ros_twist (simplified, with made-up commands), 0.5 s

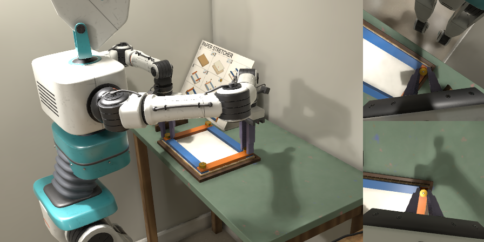R 502 -258 47, 0 0 -100, -12 -99 0, 24. L 352 22 47, 0 0 -100, -58 82 0, 26. Base. Camera -366 -1206 771, 49 76 -43, 82 -56 -7

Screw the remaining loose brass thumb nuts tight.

right_twist: {linear: {x: 0.000, y: 0.001, z: 0.000}, angular: {x: -0.01, y: 0.00, z: -1.50}}
right_gripper: {position: 0.017}
left_twist: {linear: {x: -0.001, y: 0.001, z: 0.000}, angular: {x: 0.00, y: 0.00, z: -1.49}}
left_gripper: {position: 0.017}
cmd_vel: {linear: {x: 0.000, y: 0.000}, angular: {z: 0.000}}
